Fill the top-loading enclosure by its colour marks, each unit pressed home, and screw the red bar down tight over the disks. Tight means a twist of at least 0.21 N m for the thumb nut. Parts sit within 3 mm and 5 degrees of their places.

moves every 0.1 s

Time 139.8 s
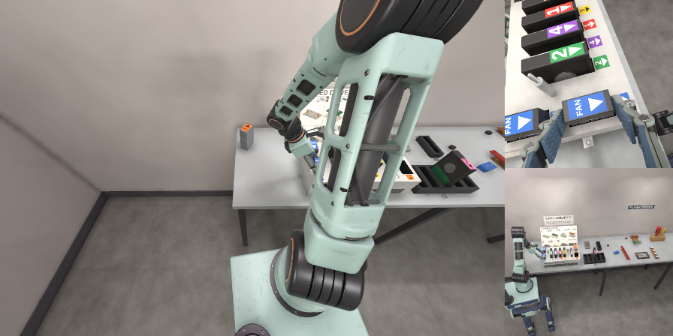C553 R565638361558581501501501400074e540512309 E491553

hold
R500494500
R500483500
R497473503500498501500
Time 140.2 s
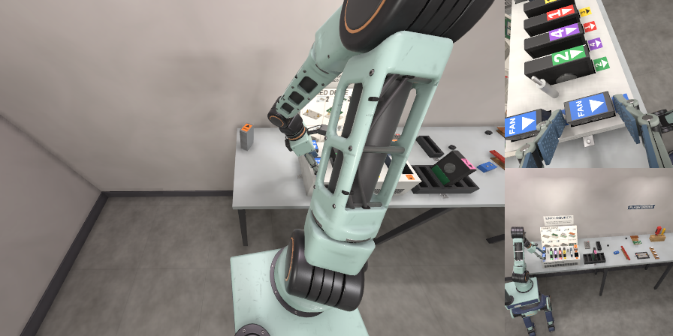C553 R565635361557582501501501400075e540510305 E491553

R492468507500496502500
R481474515499492505497
R468488526498487508500e502498496
R461499532498483510500e505503507
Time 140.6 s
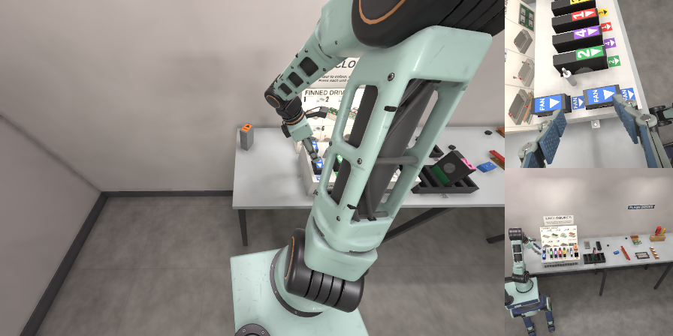C553 R556624368550586507514500401072e539507299 E491553

R459504534498482510500e505506511
R457504534497482510497
R458503533496482510500
R458503533496482510500
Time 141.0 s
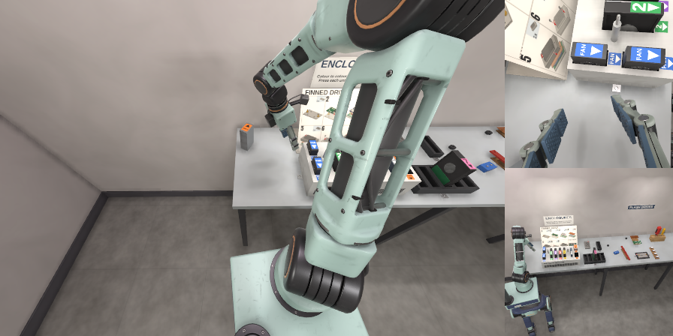C553 R538625382534593514540499409069e542510306 E491553

R458503533496482510500
R457503534495481510497
R459503533494482509500
R459503533494482508500
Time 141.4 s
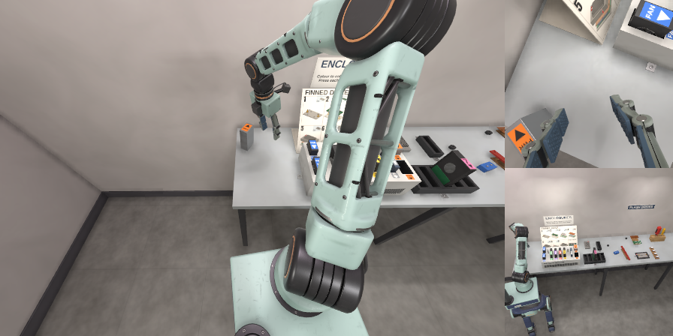C553 R519626397517598513564499423066e544519318 E491553

R458503534493482508500
R460503532493482507497
R461503530493483506500
R467502526495486505500
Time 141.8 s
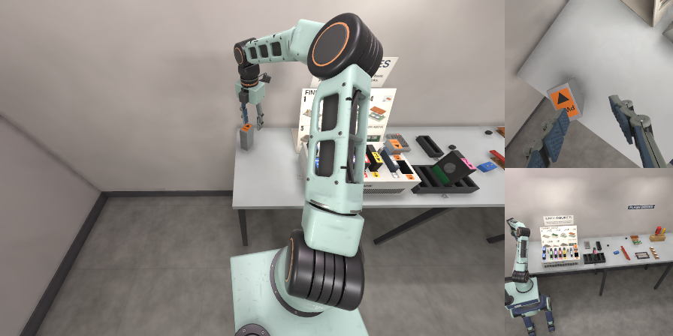C553 R501628411504600504583499444063e541536335 E491553

R477502519497490504500
R487500511498494502500
hold
hold
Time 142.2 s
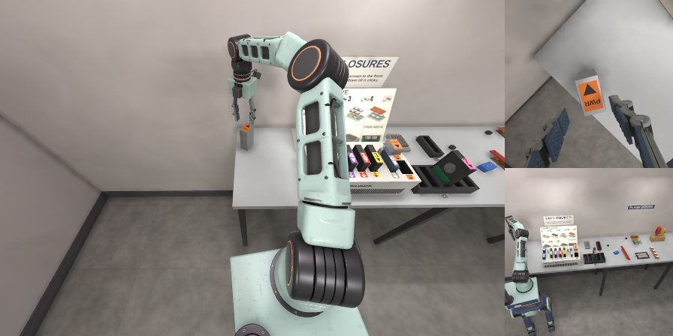C553 R494628416500600499588499453063e536544341 E491553

hold
hold
hold
R503510502500501500500
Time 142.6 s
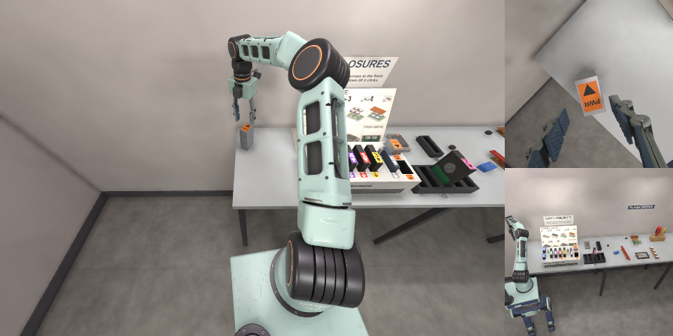C553 R494628416500600500588500452063e536544341 E491553

R507520504
R506525504500501500500
R502523501
R499519500
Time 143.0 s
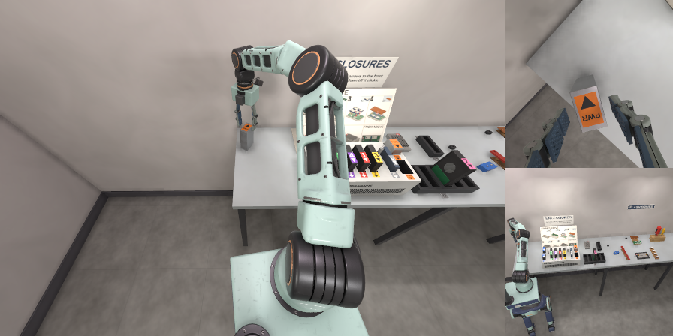C553 R496637418500600500587500451063e537547343 E491553

R500516500
R500510500
hold
hold
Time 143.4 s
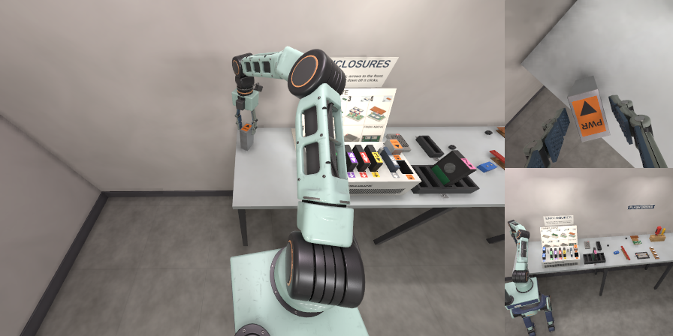C553 R496642418500600500587500451063e537549344 E491553

R500499500500500500460
R500500500500500500460
R500500500500500500460
R500500500500500500460
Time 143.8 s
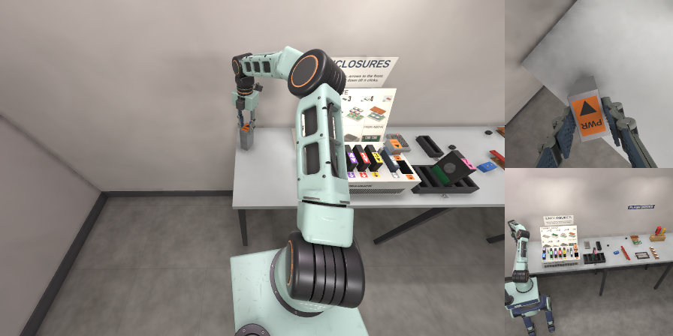C553 R496642418500600500587500451039e537549344 E491553

R500500500500500500460
hold
hold
hold
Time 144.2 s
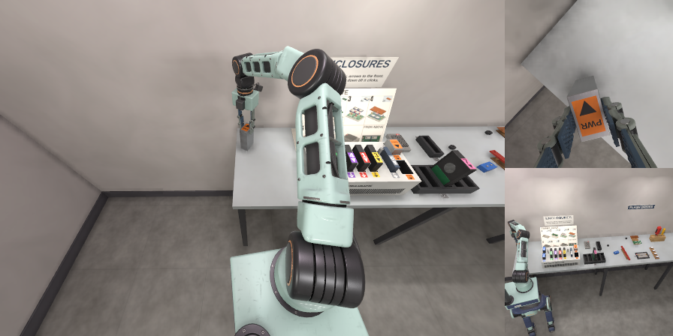C553 R496642418500600500587500451039e537549343 E491553

hold
hold
R500488500
R500474500e503492496
R500459500
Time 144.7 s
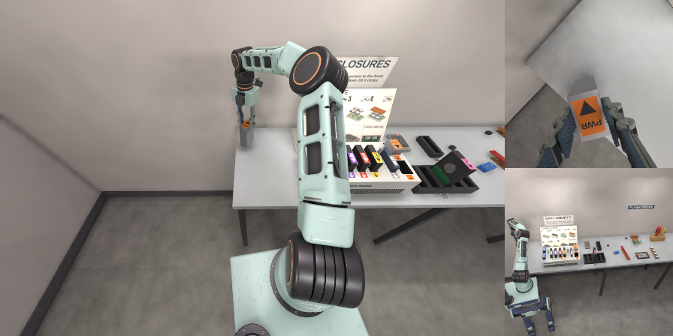C553 R496635417500600500587499451039e537548343 E491553

R502450500
R506447499
R511450495500502500500
R523457492501509500500
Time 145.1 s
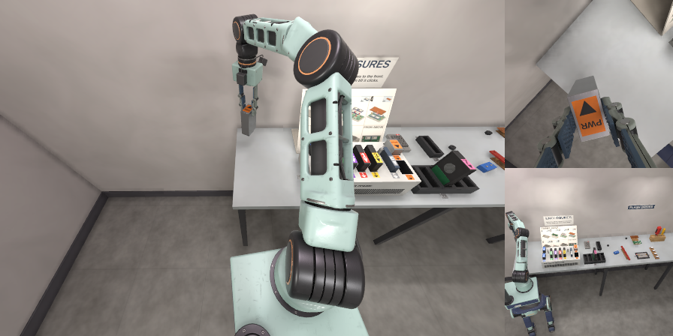C553 R500613416500600500586500448039e538540338 E491553

R534465489501517500500
R542476486500522500500
R546484484500524499500
R547490483500524499500
